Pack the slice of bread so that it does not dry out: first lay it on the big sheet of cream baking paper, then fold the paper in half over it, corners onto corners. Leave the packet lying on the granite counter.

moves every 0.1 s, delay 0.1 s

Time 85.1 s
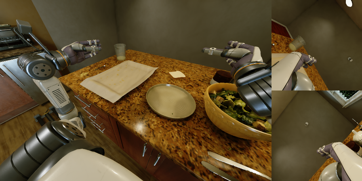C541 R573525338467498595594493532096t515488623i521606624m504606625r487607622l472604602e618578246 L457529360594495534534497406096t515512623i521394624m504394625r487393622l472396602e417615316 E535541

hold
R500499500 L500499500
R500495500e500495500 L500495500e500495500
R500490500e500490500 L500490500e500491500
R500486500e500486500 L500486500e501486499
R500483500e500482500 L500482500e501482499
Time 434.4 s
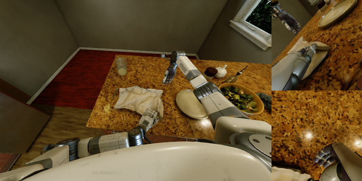C553 R558646380459564435531577556040t515519624i521574625m504574626r488575622l472577609e584592316 L522669300511596524445527421028t556396574i527356597m504350606r482355597l460377585e420630257 E491553

R501522497492499502500 L505521500503499496500
R500514498495499501500 L504519501503499496500
L504519500502499496500
L503517500502499496500
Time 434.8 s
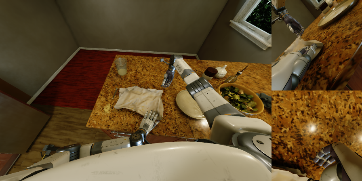C553 R558652378459557429528582549040t515519624i521574625m504574626r488575622l472577609e577590319 L524677300516594529448533421028t556396574i527356597m504350606r482355597l460377585e422632252 E491553

L503516500502499496500e502503494
L502514500501499497500
R501500500 L501511500500500497500
L501510500500500497500m500501500
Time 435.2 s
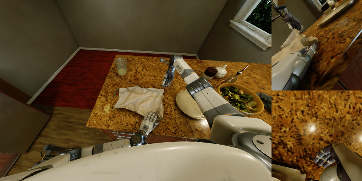C553 R558652378459557429529582550040t515519624i521574625m504574626r488575622l472577609e577590319 L526683300521593531451537421029t556396574i527356597m504348604r482355597l460377585e422633249 E491553

L500510500m500500499
L500509500499499500500m500500499
Lm500500498r501501501
L499506500497500501500m500500498l501500501
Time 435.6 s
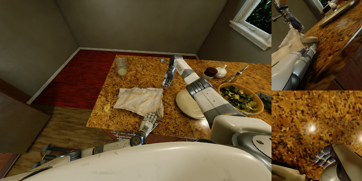C553 R558651379459557429529582550040t515519624i521574625m504574626r488575622l472577609e578590319 L526684301523592533453540422030t556396574i526355596m504346602r482354596l460377584e423634248 E491553

L499505500i500502501m500500498r501501502
Lm500500497
Lm500499496
Li501502502m500499495r500502503l500502502
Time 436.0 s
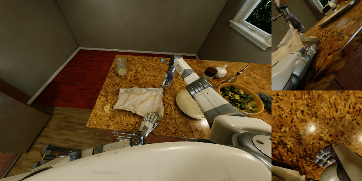C553 R558652378459557429529582550040t515519624i521574625m504574626r488575622l472577609e578590319 L526685301523592532452539421031t556396574i526356595m504345599r483353596l460376584e423634248 E491553

Lm500499497
Lm500502504r499503503l500502502
Li501502503r499504504
Li501502503
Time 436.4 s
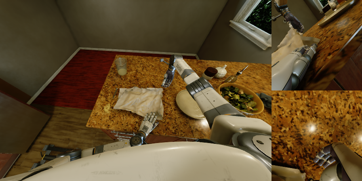C553 R558651378459557429529582550040t515519624i521574625m504574626r488575622l472577609e578590319 L526684301523592532452539421030t556396574i527356596m504346600r483354596l460377585e423634248 E491553

Li501502503m500501503
Lr499503502
Lr499503502
Lm500502502r499503502
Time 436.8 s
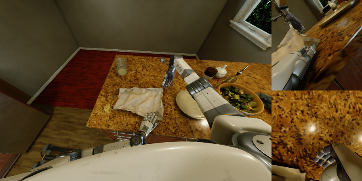C553 R558652378459557429529582550040t515519624i521574625m504574626r488575622l472577609e578590319 L526684301523592532452540422030t556396574i527357597m504346601r483355597l460378586e423634248 E491553

Lr499504501
Lm500502501r499502500
Lr499501498l499500500
Lr499501499
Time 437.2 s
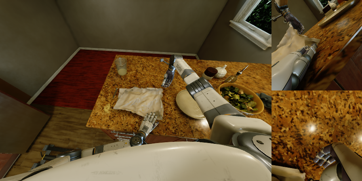C553 R558652378459557429529582550040t515519624i521574625m504574626r488575622l472577609e578590319 L526684301523592532452539421030t556396574i527356597m504346600r482355596l460378586e423634248 E491553

Lm500502503r499500500
Lr499499499
Lm500503504
Lm500504504r501500501
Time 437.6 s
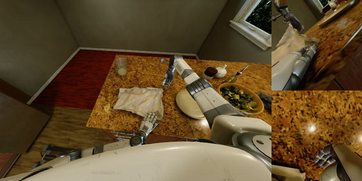C553 R558651378459557429529582550040t515519624i521574625m504574626r488575622l472577609e578590319 L526684301523592532452539421031t556396574i527356596m504345600r481354594l460377585e423634248 E491553

Li500503503m500504505r501499501
Lm500504505r501500502
Lm500505505r501501503
Li500503504m500505505
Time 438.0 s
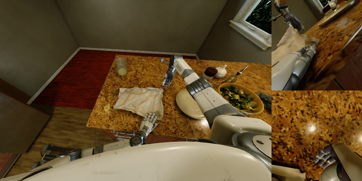C553 R558652378459557429529582550040t515519624i521574625m504574626r488575622l472577609e578590319 L526684301524592532452539421030t556396574i527356596m504345600r482354596l460377585e423634248 E491553

Lm500505505
Lm500505506
Lm500505506r500502501
hold
Lm500505506
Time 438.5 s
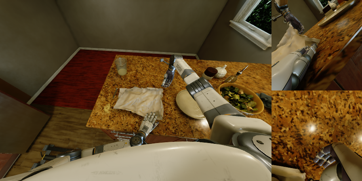C553 R558651378459557429529582550040t515519624i521574625m504574626r488575622l472577609e578590319 L526684301524592532452540421030t556396574i527357597m504346601r482354597l460377585e423634248 E491553

hold
Lm500506506
Ll501500500
Lm500506506
Li501503502r500501501
Lm500506507r500501502
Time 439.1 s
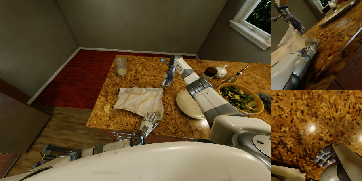C553 R558652378459557429529582550040t515519624i521574625m504574626r488575622l472577609e578590319 L526684301524592532452540422030t556396574i527357597m504346601r482355597l460377585e423634248 E491553

hold
Li500502502
hold
hold
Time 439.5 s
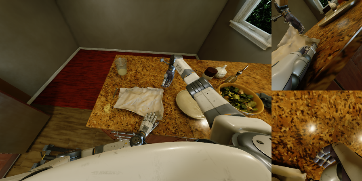C553 R558651378459557429529582550040t515519624i521574625m504574626r488575622l472577609e578590319 L526684301524592532452540422029t556396574i527357597m504346601r482355597l461377585e423634248 E491553

Li500501502m500507507
Lr499502502
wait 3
Lm500507508
Li499501501
hold
hold
Lr500502503
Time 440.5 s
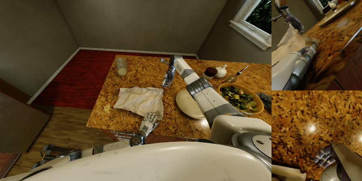C553 R558651378459557429529582550040t515519624i521574625m504574626r488575622l472577609e578590319 L526684301524592532452540422030t556396574i526357597m504346602r482355597l461377585e423634248 E491553

Lm500508508
hold
Li500500501
hold
hold
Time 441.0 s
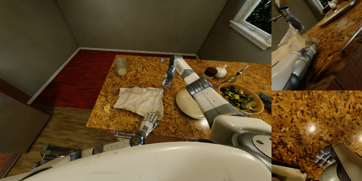C553 R558652378459557429529582550040t515519624i521574625m504574626r488575622l472577609e578590319 L526684301524592532452540422030t556396574i526356597m504346602r482355597l461377585e423634248 E491553

Li501500499
Li501499499r501502502
hold
Li501499498
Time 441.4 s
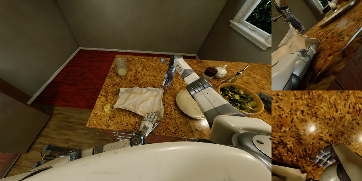C553 R558652378459557429529582550040t515519624i521574625m504574626r488575622l472577609e578590319 L526684301524592532452540422030t556396574i527356597m504347602r482355598l461377585e423634248 E491553

Lm500508508
Li500499499
Li500499498
Lr500502502
hold
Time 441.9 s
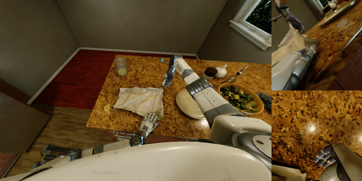C553 R558652378459557429529582550040t515519624i521574625m504574626r488575622l472577609e578590319 L526684301524592532452540422030t556396574i527356597m504347602r482355597l461377585e423634248 E491553

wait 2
Li499499497
Li499498497
Li500498496
R499495499502500500500t500503500i500498500m500499500r500498500l500498500 Li500498495
R498485497505500499500t500508499i500496499m500497499 Li500497494
R497476493507500499500t500503500i500498500m500499500 Li500496493
R496472490508501499500t500499500 Li500496491
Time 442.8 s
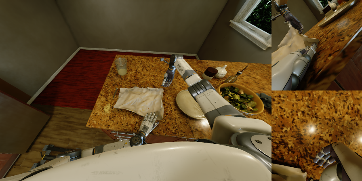C553 R558647378460561432530579554033t515524624i521571625m504572625r488573622l472575609e585594314 L526684301524592532452540422030t556396574i527355596m504347602r482355597l461377585e423634248 E491553

R494475486509501499500e530507479 Li500499497
R491483481510500499500 Li500502502r501502502
R489491477509500499500
R488496476508501500500 Li500502504
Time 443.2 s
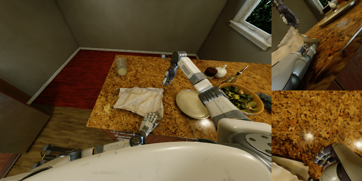C553 R555639371461571442532570564036t515521624i521572625m504573625r488573622l472575609e596598305 L526684301524592532452540422031t556396574i527354593m504347602r482355597l461377585e423634248 E491553

R489499480506501500500 Li500502503
R491503486504500500500
R494506491
R495509493
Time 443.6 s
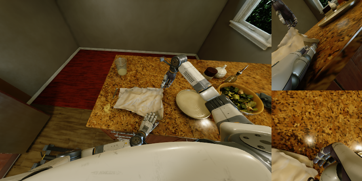C553 R550639363461576448533564569036t515521624i521572625m504573625r488573622l472575609e601601299 L526684301524592532452540422030t556396574i527356596m504346602r483355597l461377585e423634248 E491553

R495509494
R495509495 Lm500508509
R496509495
R496509494 Lr500502503
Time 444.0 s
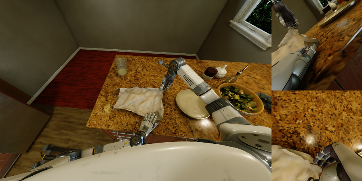C553 R548643361460576448533564569036t515521624i521572625m504573625r488573622l472575609e601603297 L526684301524592532452540422030t556396574i527356596m504346602r483355597l461377585e423634248 E491553

R495510494
R495510495
R497508496
R499504498
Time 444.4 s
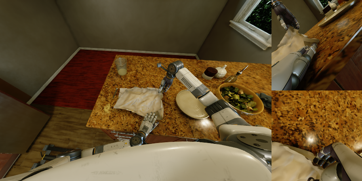C553 R546646358460576448533564569036t515521624i521572625m504573625r488573622l472575609e601605295 L526684301524592532452540422030t556396574i527356596m504346602r483355597l461377585e423634248 E491553

hold
Lr499503502
hold
Lm500509508
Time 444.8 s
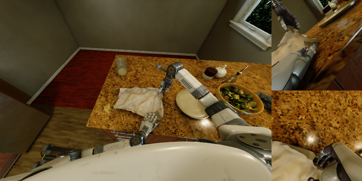C553 R546647358460576448533564569036t515521624i521572625m504573625r488573622l472575609e601605295 L526684301524592532452540422030t556396574i527356596m504346602r483355597l461377585e423634248 E491553

hold
hold
hold
Rt500504500i500495500m500495500r500495500l500495500 Lr500502503
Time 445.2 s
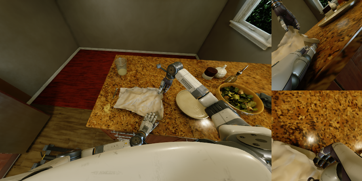C553 R546647358460576448533564569036t515521624i521572625m504573625r488573622l472575609e601605295 L526684301524592532452540422030t556396574i527356596m504347602r482356597l461377585e423634248 E491553

Rl500494500
Rt500504500i500495500m500494500r500495500l500494500
Rt500504500i500495500m500494500r500495500l500495500 Li500501501m500508509r500502503
Rt500504500i500495500m500494500r500495500l500495500
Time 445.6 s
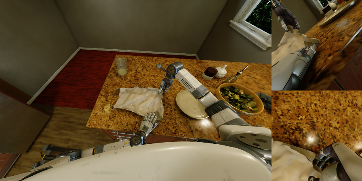C553 R546647358460576448533564569026t515525624i521567625m504567626r488567622l472569609e601605295 L526684301524592532452540422030t556396574i527356596m504347602r482355597l461377585e423634248 E491553

Rt500504500i500495500m500494500r500495500l500495500
Rt500504500i500494500m500494500r500495500l500496500
Rt500504500i500494500m500494500r500495500l500495500
Rt500504500i500494500m500494500r500495500l500496500 Li501500500
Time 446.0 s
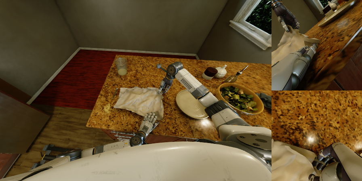C553 R546647358460576448533564569014t515530624i521560626m504559626r488561622l472563609e601605295 L526684301524592532452540422029t556396574i526357597m504347602r482355598l461377585e423634248 E491553

Rt500504500i500494500m500494500r500495500l500496500
Rt499504500i500494500m500494500r500495500l500496500
Rt499505500i500494499m500494499r500495500l500496500
Rt500505500i500493498m500494499r500494500l500495500 Lr501503502
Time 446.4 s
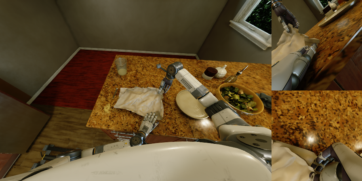C553 R546647358460576448533564569002t515535624i521553626m504552626r488555622l472557609e601605295 L526684301524592532452540422030t556396574i527357597m504347602r482355598l461377585e423634248 E491553

Rt500505500r500494500l500495500
Rt500505500r500495500l500495500
Rt500507500l500495500 Lr500502502
Rt501508500
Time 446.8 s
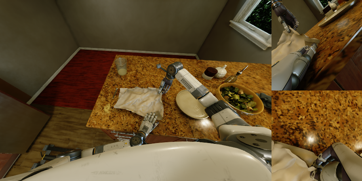C553 R546647358460576448533564569000t514538625i521549625m504548626r487548622l472551609e601605295 L526684301524592532452540422030t556396574i527356597m504347602r483356597l461377585e423634248 E491553

Rt501507499i500498500m500499500
Rt501511496i499497499m500496499 Li499500500
Rt502519494i499491497m501494498
Rt502524491i498488495m501493496
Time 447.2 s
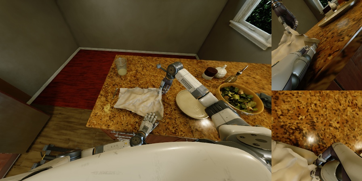C553 R546647358460576448533564569000t514540626i521550626m503548626r487548622l472549609e601605295 L526684301524592532452540422030t556396574i527356597m504347602r483356597l461377585e423634248 E491553

hold
hold
Lr500501503
Rt503522492
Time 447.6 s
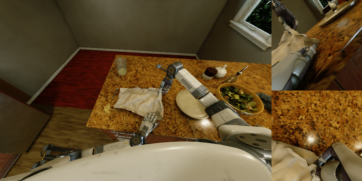C553 R546647358460576448533564569000t514541626i520551626m504549626r487547622l472549609e601605295 L526684301524592532452540422030t556396574i526356597m504346602r483355597l461377585e423634248 E491553

hold
Lm500509509r500501502
Lr500502502
hold
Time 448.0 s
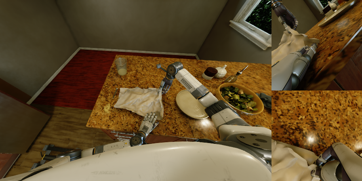C553 R546647358460576448533564569000t514542626i520551626m504549626r487547622l472549609e601605295 L526684301524592533452540422029t556396574i526356597m504347602r483355598l461377585e423634248 E491553

hold
Lm500508508r500502502
hold
Lr500502501
Lm500508507r499502501
R500507501501499499500 Lr499502500
R500516502503498496500 Lm500507507r499502499
R500521502504498495500 Lm500507507r499499496
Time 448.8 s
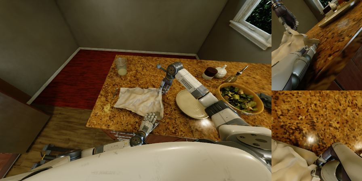C553 R546649358462577449533563570000t514542626i520551626m504549626r487547622l472549609e600606295 L526684301524592533452540422029t556396574i526356597m504347602r482355598l461377585e423634248 E491553

R501522502504498494500 Lr499499496
R501523502504497494500 Lr500498498
R501523502504497494500 Ll499500500
R500519501503498495500 Li501500501r501498500
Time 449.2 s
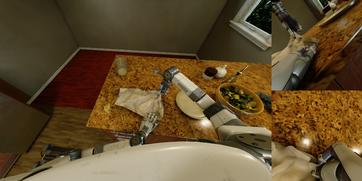C553 R547658359471583452535556575000t514542626i520551626m504548626r487547622l472549609e599608294 L526684301524592532452540422030t556396574i526356596m504346601r481354594l461377585e423634248 E491553

R500514500503499496500 Lr501500502
R500511500 Lm500508509r501502503
R500509500502499498500 Li501500500r500502503
R500509501502499498500 Li500499499
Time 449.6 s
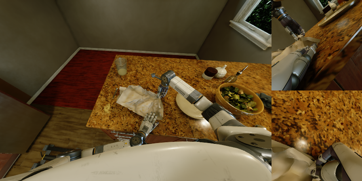C553 R547664359476586454536552578000t514542626i520551626m504548626r487547622l472549609e598609293 L526684301524592532452540422030t556396574i527356596m505346601r483355596l460377585e423634248 E491553

R500509501502499498500
R500509500502500498500 Li500500499
R500509500502500498500
R500508500m501494497 Lr500501501
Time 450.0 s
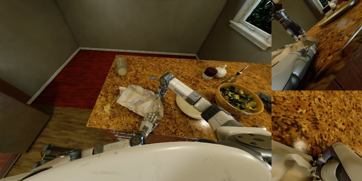C553 R547667359479588457537548580000t514542626i520551626m504548626r487547622l472549609e597610292 L526684301524592532452540422030t556396574i527355596m504346602r482355597l460377585e423634248 E491553

R500506500500500499500 Li500499498
L499501500497500502500m500508509
L498494499497500503500
L498489498497500504500m500508508
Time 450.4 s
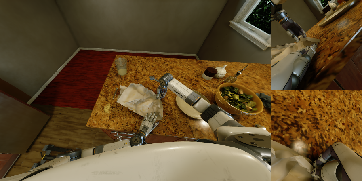C553 R547668359480588458537547580000t514541626i520550625m504548626r488547622l472549609e597610293 L526683301523592531452539421029t556396574i527357598m504348603r482355597l460377585e423633249 E491553

L498486498497500504500i500499498
L498483498497500504500m500503502e497497510
L498479498496500505500i500499498m500496496
L497475497494501505500m500493492
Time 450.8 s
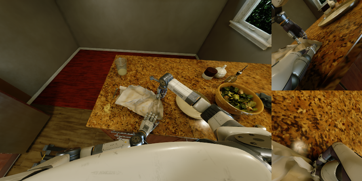C553 R547668359480588458537547580000t514541626i520550625m504548626r488547622l472549609e597610293 L525677299518594528450533420025t556396574i527358599m504355610r482355598l460377585e422632252 E491553

L496473496493501506500m500493493
L496472496493500507500
L496471496492500506500m500498498e506496515
L497473496492501506500e507495516
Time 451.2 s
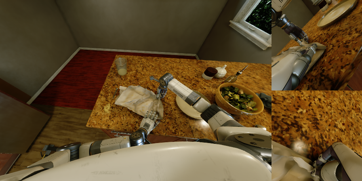C553 R547668359480588458537547580000t514541626i520550625m504548626r488547622l472549609e597610293 L523665297510598519447521418028t556396574i526359600m504347602r482355598l460377585e423631257 E491553

L497475497493501506500e508496514
L498483498496500504500e507498509
L499493500e503500504
L500500501499500501500
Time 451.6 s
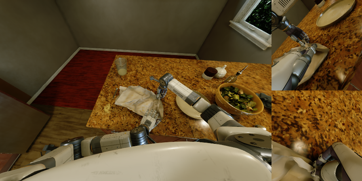C553 R547668359480588458537547580000t514541626i520550625m504548626r488547622l472549609e597610293 L521657294503599511446511417028t556396574i526359600m504347602r482355598l460377585e425630261 E491553

hold
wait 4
L501501502
hold
hold
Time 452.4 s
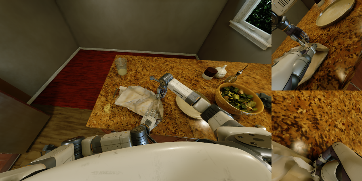C553 R547668359480588458537547580000t514541626i520550625m504548626r488547622l472549609e597610293 L521657295503599511446510417028t556396574i526359600m504347602r482355598l460377585e425630261 E491553

hold
L500496516499498500500
L499492530497497500500
L499488541496496501500
L499487545495496501500
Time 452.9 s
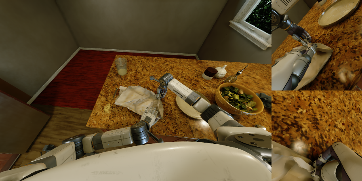C553 R547668359480588458537547580000t514541626i520550625m504548626r488547622l472549609e597610293 L521654302502600508448508415028t556396574i526359600m504347602r482355598l460377585e428628267 E491553

L499488546495496501500e510487527
L499490546496495501500e510486526
L500497540497495501500
L501506534498496500500
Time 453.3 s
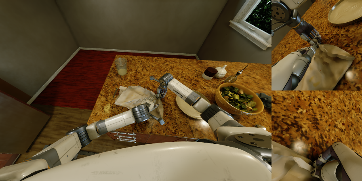C553 R547668359480588458537547580000t514541626i520550625m504548626r488547622l472549609e597610293 L521650321500600501454501411028t556396574i526359600m504347602r482355598l460377585e432623277 E491553

L503514528499497500500
L504518525500497500500
L504520524501497500500
L504521523501497500500
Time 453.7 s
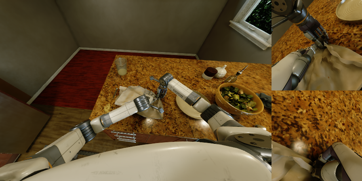C553 R547668359480588458537547580000t514541626i520550625m504548626r488547622l472549609e597610293 L522655332500600500458500409028t556396574i526359600m504347602r482355598l460377585e436622279 E491553

L503520518
L503519512500498499500
L502518507501498499500
L502517503501498500500
